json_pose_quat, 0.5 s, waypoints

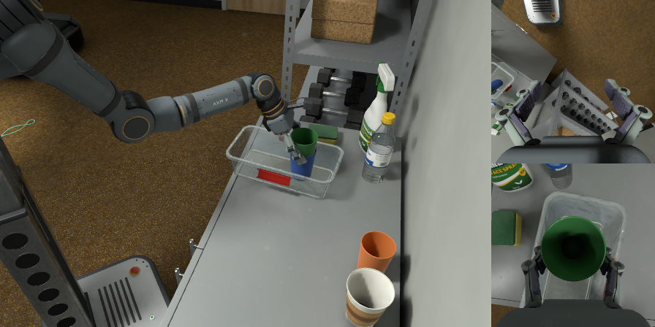R 654 -270 983, 44 -31 -84, -65 -76 -6, 72. L 403 338 1340, 0 0 -100, 0 100 0, 106. Camera 119 -948 1678, 35 67 -66, 88 -47 -1
{"right": {"position": [0.654, -0.270, 0.983], "rotation": [0.072, 0.898, -0.337, 0.273], "gripper": 0.072}, "left": {"position": [0.403, 0.338, 1.340], "rotation": [0.001, 0.000, -1.000, 0.000], "gripper": 0.106}}

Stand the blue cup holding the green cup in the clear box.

{"right": {"position": [0.652, -0.269, 0.977], "rotation": [0.071, 0.899, -0.335, 0.272], "gripper": 0.090}, "left": {"rotation": [0.000, 0.000, -1.000, 0.000]}}
